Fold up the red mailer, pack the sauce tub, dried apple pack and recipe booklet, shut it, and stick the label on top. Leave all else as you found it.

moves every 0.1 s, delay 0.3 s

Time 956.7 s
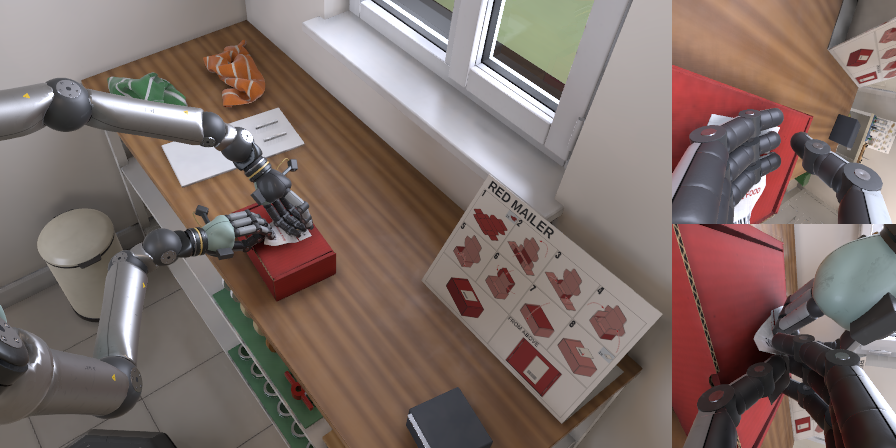C550 R457764471581534547530406517000t500493645i523499645m500506647r477501645e405736363 L480767479562566457554425462008t500515645i523490645m500490645r477491645e371683479

L498506497i500492503m500493502r500489503
Li500492502r500488503
L497506497i500492502m500493502r500488503
Li500492502r500488503
Li500492502
Lr500488503
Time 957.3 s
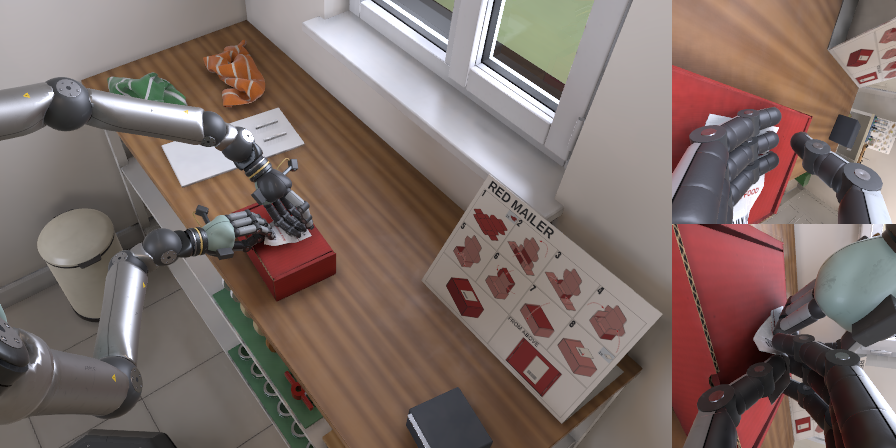C550 R457764471581534547530406517000t500493645i523499645m500506647r477501645e405736363 L480767479562566457554425462010t500515645i523488647m500487646r477489646e371682480

hold
Li500492501
Re513496504 L497506498m500495501r500488502
Re527492506
Re532490508
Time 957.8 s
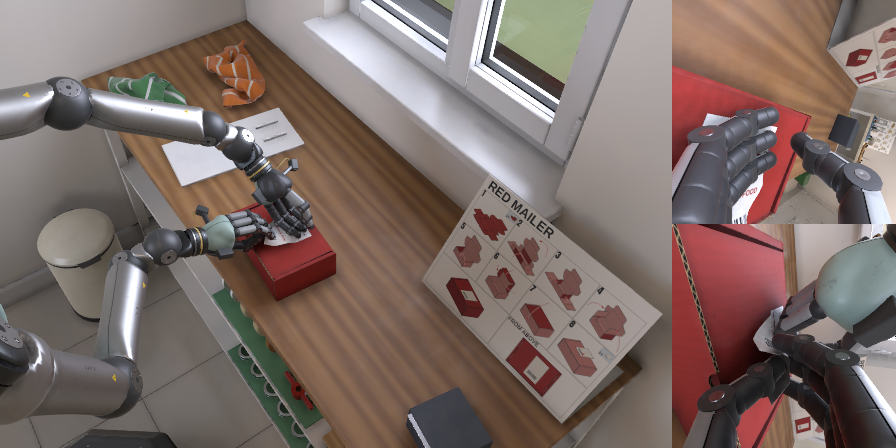C550 R457764471581534547530406517000t500493645i523499645m500506647r477501645e405736363 L480766479562566457554425462012t500515645i523486647m500486647r477487647e370682480

Re531488509
Re529486510 Lm500497501
Re528485511 L496506498i500494502
Re525484512
Re524482513 Lm500498500
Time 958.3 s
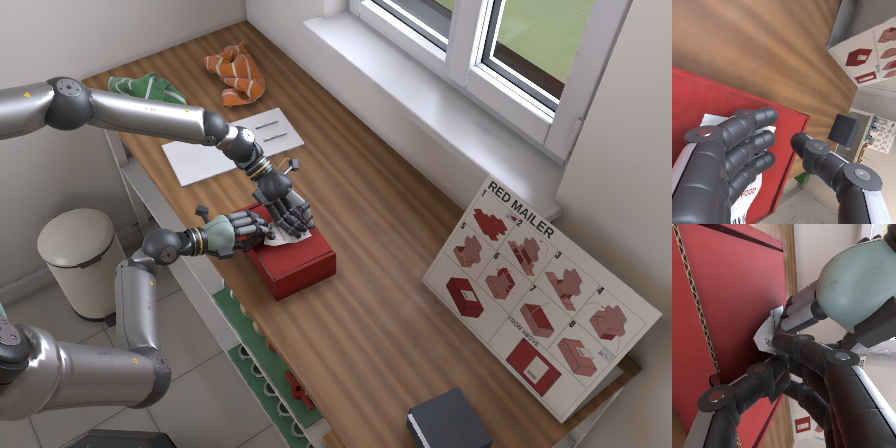C550 R457764471581534547529406517000t500493645i523499645m500506647r477501645e421731367 L480766479562566457554425462013t500515645i523485647m500484647r477486647e371682480

Re530476516
R500499499e539466522 Li500495501m500499500r500490502
R504498499500501500500e529471518 L497505499
Re519478513 Li500496501r500492502
Re518479511 L497506498i500496501m500499500
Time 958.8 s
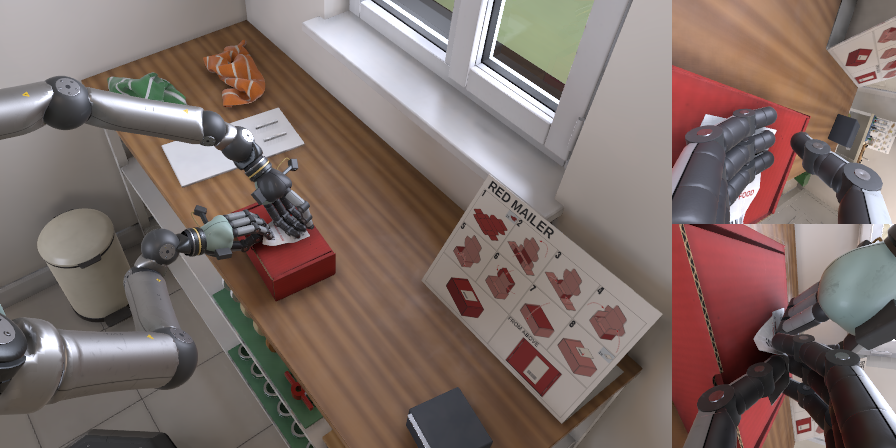C550 R457764471581534548529406517000t500493645i523499645m500507647r477501645e433721373 L480766479562566457554425462013t500515645i523484647m500484647r477484647e370682480

Re517479510
Re516480508 Li500497501m500500501r500493502
R502499499e515481505 L497505498
Re513484503
Re511486502 L497506498r500493501
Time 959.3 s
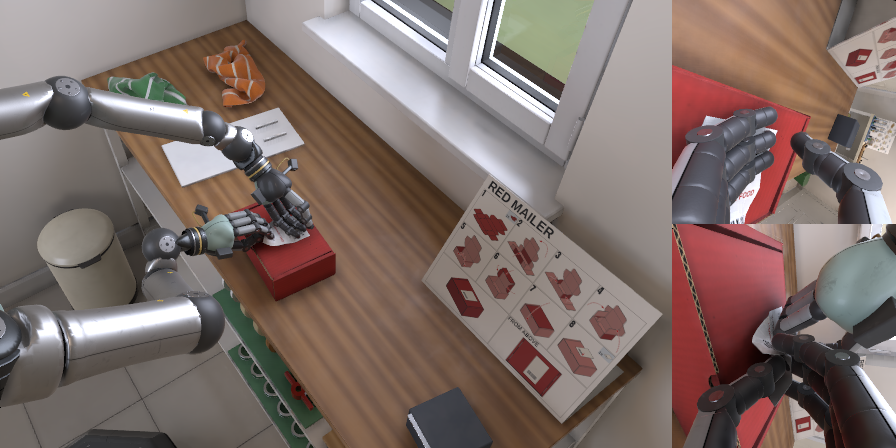C550 R457764471581534547530406517000t500493644i523499645m500507647r477501645e443709380 L480766479562566457554425462012t500515645i523485647m500485647r477485647e370682480

R500499498500500500500e510488500 Lm500499500r500493501
Re512485501 Lr500493501
Rt500503499m500494497e509490499
R500499500t500501500m500499500 Lm500499500
R501496500t500499500i500501500m500501500r500501500 Li500496500
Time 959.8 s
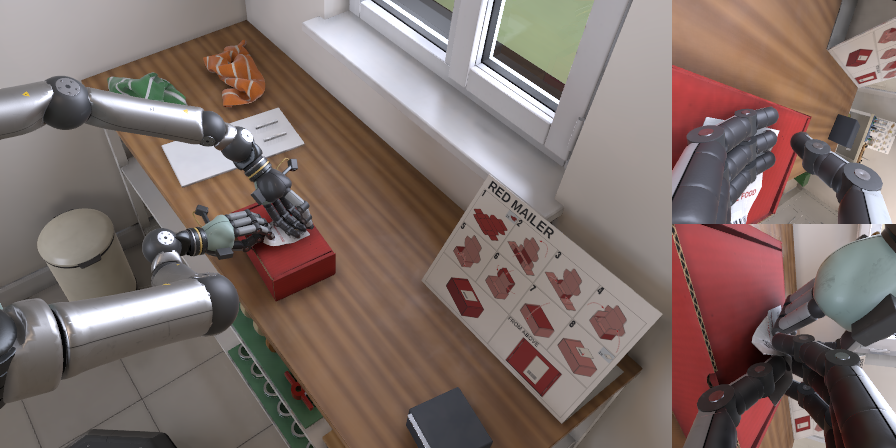C550 R457764471582533547529406517000t500493644i523499645m500507647r477501645e449700382 L480766479562566457554425462011t500515645i523486647m500486647r477486647e370682480

R500496499
R499496499t500498500i500502500m500501499r500502500 Lm500498500
R499496499i500502500r500502500
R499497499498500503500t500496499i500505500m500504500r500505500 Li500495502
R500499500495500509500t500492499i500512501m500507500r500511501
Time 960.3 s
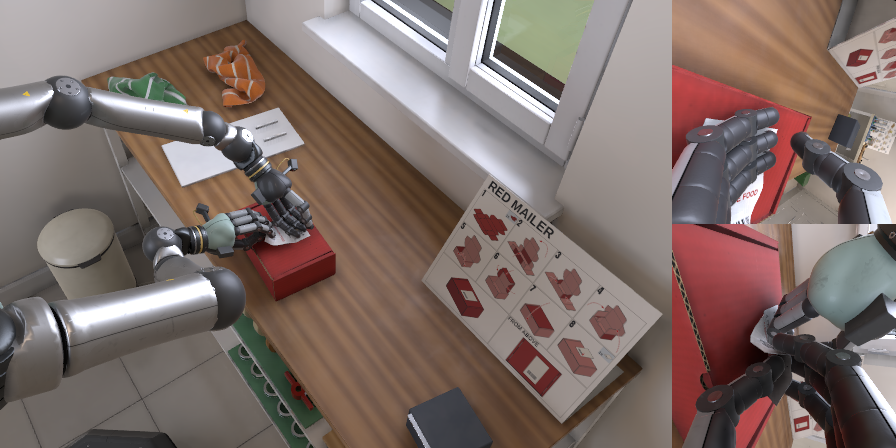C550 R457762471581534547530406517000t500490645i523500645m500509648r477502645e451698382 L480767479562566457554425462011t500515645i523487646m500487646r477486646e370682480

R500500500492500514500t500488499i500515502m500509500r500514502
R501499501491500516500t500487499i500514502m500508500r500512502 Lr500492502
R502500501491500515500t500489499r500508501 Lm500497500
R503500501492500515500r500504500 Lm500497501
R502500500493500513500
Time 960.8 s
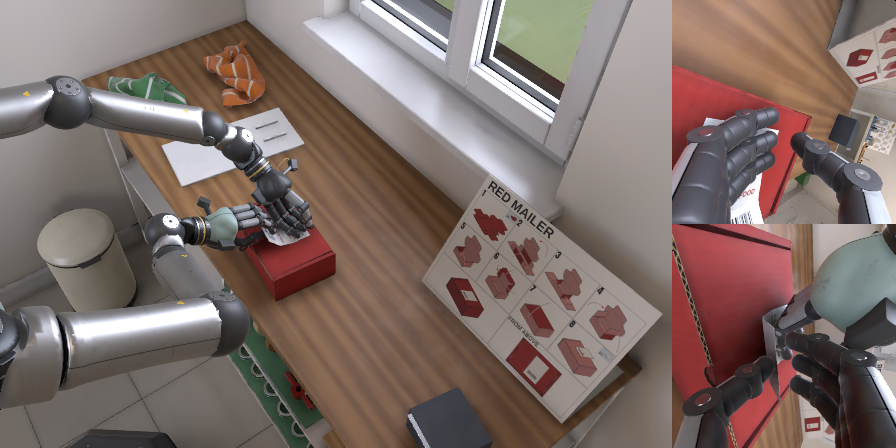C550 R457762472573554542546416527021t500479645i523515646m500517647r477515647e451708370 L480767479562566457554425462011t500515645i523486647m500487646r477485647e370682480

R498500497t500499500
R494499495499501502500t500501500m500500499 Lm500497501
R492498494t500502500
R488494494501500500500t500503501 Lr500494502
R483487491t500503500
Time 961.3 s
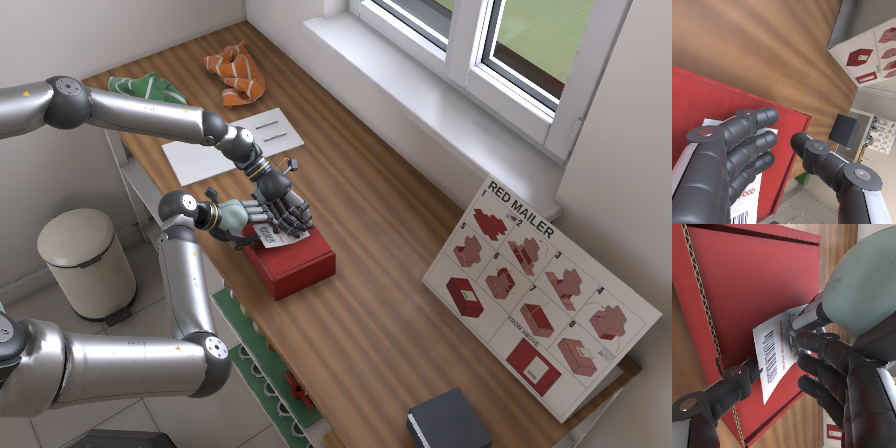C550 R457764471563569535560428535030t500473644i523519647m500520647r477519647e444719364 L480767479562566457554425462011t500515645i523486647m500486646r477485647e370682480

R483480484t500503500
R491477474t500503500 L498504498i500494501r500495501
R504479465t500503500 Lm500497501
R519485458t500503500 L498505498i500494502
R527490454 Lr500496501
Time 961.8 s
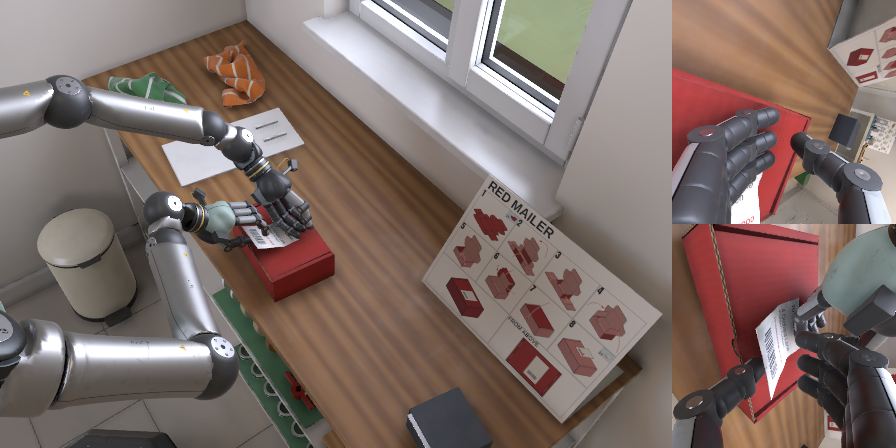C550 R451757463563569536560428535026t500476645i523519647m500520646r477519647e450716360 L480767479562566457554425462011t500515645i523487646m500486647r477485647e370682480

R529492454
R529492454
R528491455 Lr500497500
R528491455t500500499 Li500494501
R528492455
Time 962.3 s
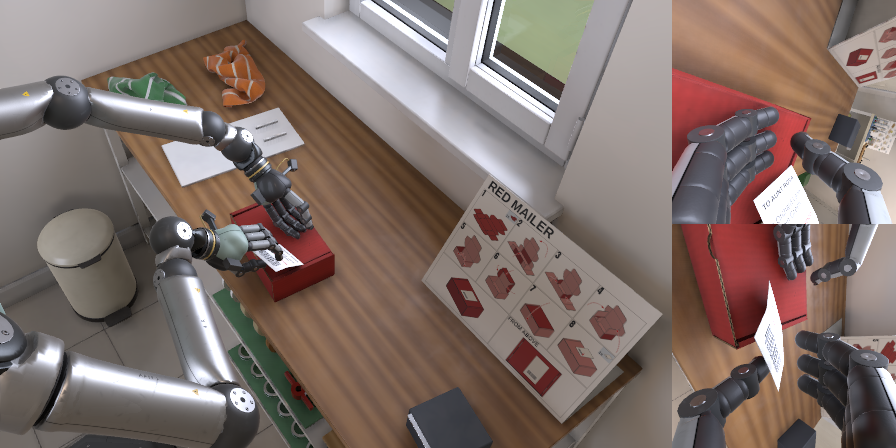C550 R465750439562569536560428534023t500479645i523519647m500520646r477519647e458714334 L480767479562566457554425462012t500515645i523486647m500486647r477484647e370682480

R523494464 Lr500497501
R512496481
Rt500499500 Lr500498501
hold
Rt500499501 L498506499
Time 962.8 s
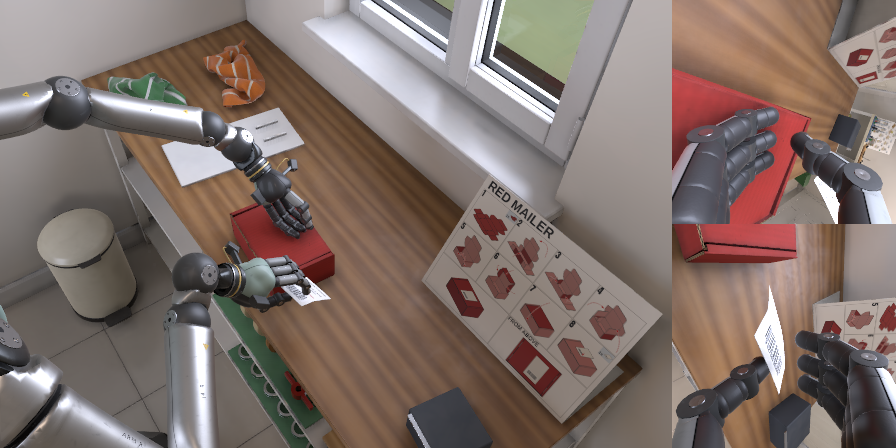C550 R477747419562569536560428534023t500479644i523519647m500520646r477519647e450718310 L480767479562566458554425462012t500515645i523486647m500486647r477485647e370682480

Li500493502
Lr500498500
hold
Lr500499500
R499500502 Lm500497501
